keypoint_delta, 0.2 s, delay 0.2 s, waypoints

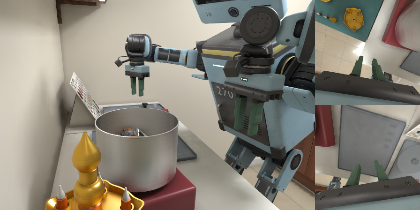R -84 230 965, 1 100 -2, -69 2 72, 39. L 198 182 459, 0 100 0, -46 0 89, 27. Base. Camera 1261, 1 28 96, 100 -2 0

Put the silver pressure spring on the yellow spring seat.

R501529610485501492510500510 L500500500 B500500500
